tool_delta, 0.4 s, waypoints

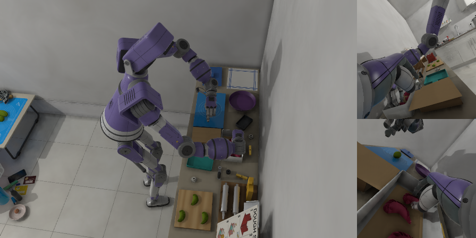R 255 1607 1118, 4 96 27, 15 -28 95, 15, tips 15 32 124, 24 63 125, 6 62 125, -10 41 63. L 96 1505 1204, -10 77 -63, -5 63 77, 4, tips 15 -33 124, 15 -61 126, 6 -44 75, -10 -40 66. Base. Camera 1631, -4 78 63, 100 5 0

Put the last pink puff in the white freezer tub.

R500500500500500500510t500494500i500505500m500506500r500500503 L500500500500500500509t500506501i499494500m500500500r500500500 B500500500
